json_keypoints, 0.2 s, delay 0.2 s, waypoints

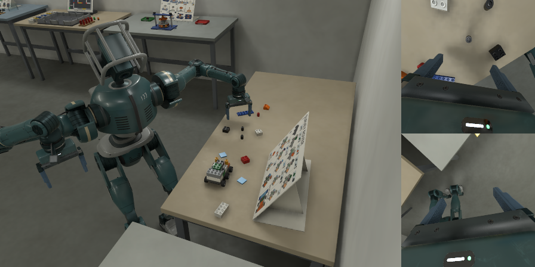R 369 -361 306, 0 0 -100, 0 -100 0, 110. L 186 553 71, 1 0 -100, -42 -91 0, 110. Base. Camera 1295 -411 996, -69 44 -58, 58 81 -7
{"right": {"points": [369.5, -361.1, 425.5, 369.4, -296.0, 305.6, 369.4, -426.0, 305.5]}, "left": {"points": [185.0, 553.0, 191.5, 158.3, 493.6, 71.5, 213.1, 611.5, 71.4]}, "base": [0.0, 0.0, 0.000]}

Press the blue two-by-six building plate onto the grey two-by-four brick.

{"right": {"points": [369.5, -361.1, 424.9, 369.5, -296.1, 305.0, 369.5, -426.1, 304.9]}, "left": {"points": [131.6, 634.4, 174.4, 105.4, 575.5, 54.1, 158.4, 694.2, 54.7]}, "base": [-0.1, -0.1, 0.001]}
